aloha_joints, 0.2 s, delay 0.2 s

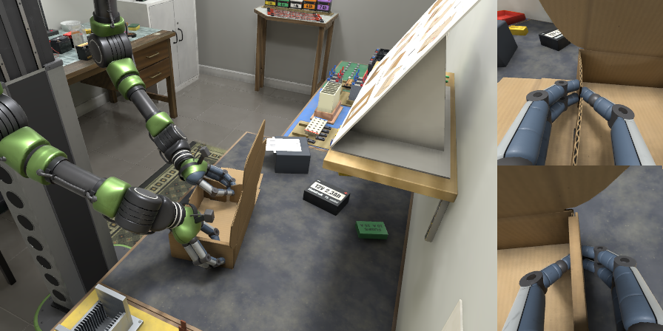R joints -4 -3 76 55 -54 44, 540 -119 29, 62 9 -78, 16 -99 1, 3, tips 0 -12 143, 12 8 144, -12 9 145. L joints -22 -18 77 135 -17 -34, 470 99 51, 90 13 -41, 15 -99 0, 0, tips 0 7 145, 12 -7 146, -12 -7 147. Torso joints 792. Base. Camera 814 -631 691, -30 77 -57, 92 39 3
[-0.376, -0.318, 1.349, 2.362, -0.304, -0.587, 0.00, 0.000, 0.007, 0.145, 0.012, -0.007, 0.146, -0.012, -0.007, 0.147, -0.074, -0.053, 1.333, 0.958, -0.950, 0.774, 0.03, 0.000, -0.012, 0.143, 0.012, 0.008, 0.144, -0.012, 0.009, 0.145, 0.792, 0.000, 0.000, 0.000]

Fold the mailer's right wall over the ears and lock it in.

[-0.354, -0.339, 1.395, 2.304, -0.293, -0.535, 0.02, 0.000, 0.010, 0.145, 0.012, -0.011, 0.146, -0.012, -0.011, 0.147, -0.073, -0.046, 1.309, 0.961, -0.947, 0.770, 0.00, 0.000, 0.006, 0.134, 0.012, -0.005, 0.139, -0.012, -0.006, 0.139, 0.791, 0.000, 0.000, 0.000]
